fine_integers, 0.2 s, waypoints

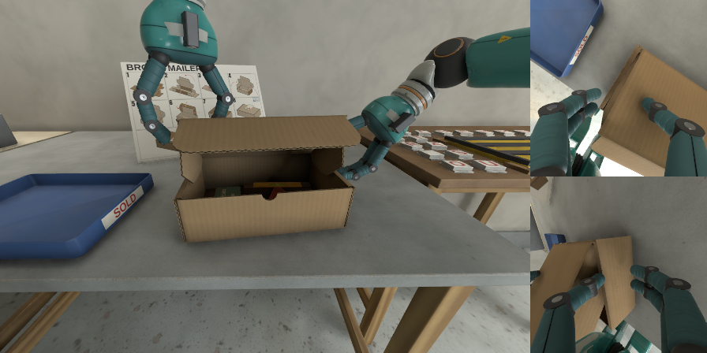R 554 -141 70, -4 68 -73, 5 -73 -68, 35, tips 0 -28 146, 12 24 147, -12 24 147. L 489 113 152, -4 8 -100, 58 -81 -9, 59, tips 0 42 146, 12 -32 146, -12 -38 147. Base. Head 0 26. Camera 196 0 219, 90 0 -44, 0 -100 0
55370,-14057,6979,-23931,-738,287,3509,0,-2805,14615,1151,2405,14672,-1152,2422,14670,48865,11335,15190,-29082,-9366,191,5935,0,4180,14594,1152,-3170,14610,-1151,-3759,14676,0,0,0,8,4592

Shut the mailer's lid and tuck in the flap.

55213,-14297,5399,-24245,-682,441,1912,0,-1154,14213,1152,2440,14681,-1151,2457,14678,47985,10446,15816,-26215,-10951,1419,7071,0,4550,14582,1152,-4125,14662,-1152,-4267,14673,-6,-3,0,-10,4587
